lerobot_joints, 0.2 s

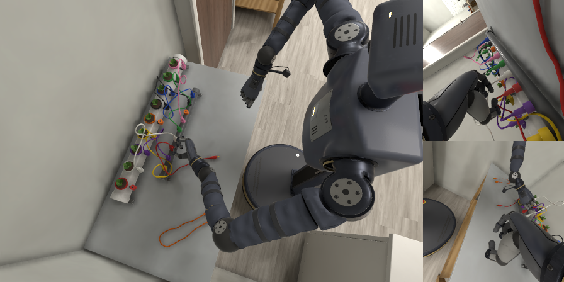R joints 63 78 -104 132 66 -28 -15, 309 -204 141, 0 0 -100, 35 94 0, 11, tips 18 28 106, 18 66 108, 6 43 74, -10 40 66, -21 39 60. L joints 62 29 -116 79 -73 -39 68, 630 59 114, 98 -5 -19, 5 100 0, 6, tips 18 -32 107, 18 -62 108, 6 -44 74, -10 -41 65, -22 -39 60. Torso joints 781. Base. Camera 346 337 1106, 11 -31 -94, -98 -19 -5
{"right_j1.pos": 62.8, "right_j2.pos": 78.2, "right_j3.pos": -104.4, "right_j4.pos": 131.9, "right_j5.pos": 66.1, "right_j6.pos": -28.5, "right_j7.pos": -14.8, "right_grip.pos": 12, "right_thumb_x.pos": 17.5, "right_thumb_y.pos": 28.0, "right_thumb_z.pos": 106.1, "right_index_x.pos": 17.6, "right_index_y.pos": 65.6, "right_index_z.pos": 107.9, "right_middle_x.pos": 6.2, "right_middle_y.pos": 43.4, "right_middle_z.pos": 73.9, "right_ring_x.pos": -10.0, "right_ring_y.pos": 40.4, "right_ring_z.pos": 66.0, "right_little_x.pos": -21.4, "right_little_y.pos": 39.0, "right_little_z.pos": 59.7, "left_j1.pos": 62.4, "left_j2.pos": 29.0, "left_j3.pos": -116.0, "left_j4.pos": 78.6, "left_j5.pos": -73.0, "left_j6.pos": -38.7, "left_j7.pos": 68.2, "left_grip.pos": 7, "left_thumb_x.pos": 17.5, "left_thumb_y.pos": -31.7, "left_thumb_z.pos": 106.5, "left_index_x.pos": 17.7, "left_index_y.pos": -62.4, "left_index_z.pos": 108.3, "left_middle_x.pos": 6.1, "left_middle_y.pos": -43.5, "left_middle_z.pos": 73.6, "left_ring_x.pos": -9.7, "left_ring_y.pos": -40.8, "left_ring_z.pos": 65.3, "left_little_x.pos": -21.6, "left_little_y.pos": -39.2, "left_little_z.pos": 59.9, "t1.pos": 781.0, "forward.pos": 0.0, "left.pos": 0.0, "turn_left.pos": 0.0}

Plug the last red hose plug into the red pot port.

{"right_j1.pos": 62.8, "right_j2.pos": 78.2, "right_j3.pos": -104.4, "right_j4.pos": 131.8, "right_j5.pos": 66.2, "right_j6.pos": -28.5, "right_j7.pos": -14.9, "right_grip.pos": 12, "right_thumb_x.pos": 17.5, "right_thumb_y.pos": 27.8, "right_thumb_z.pos": 106.1, "right_index_x.pos": 17.7, "right_index_y.pos": 66.0, "right_index_z.pos": 107.2, "right_middle_x.pos": 6.1, "right_middle_y.pos": 43.4, "right_middle_z.pos": 73.8, "right_ring_x.pos": -10.1, "right_ring_y.pos": 40.5, "right_ring_z.pos": 65.7, "right_little_x.pos": -20.8, "right_little_y.pos": 39.1, "right_little_z.pos": 59.0, "left_j1.pos": 61.9, "left_j2.pos": 29.9, "left_j3.pos": -112.8, "left_j4.pos": 86.5, "left_j5.pos": -53.0, "left_j6.pos": -42.8, "left_j7.pos": 50.1, "left_grip.pos": 12, "left_thumb_x.pos": 17.5, "left_thumb_y.pos": -27.8, "left_thumb_z.pos": 106.5, "left_index_x.pos": 17.7, "left_index_y.pos": -65.5, "left_index_z.pos": 108.2, "left_middle_x.pos": 6.0, "left_middle_y.pos": -43.8, "left_middle_z.pos": 73.9, "left_ring_x.pos": -9.7, "left_ring_y.pos": -40.3, "left_ring_z.pos": 65.6, "left_little_x.pos": -21.3, "left_little_y.pos": -39.2, "left_little_z.pos": 59.3, "t1.pos": 781.0, "forward.pos": 0.0, "left.pos": 0.0, "turn_left.pos": 0.0}
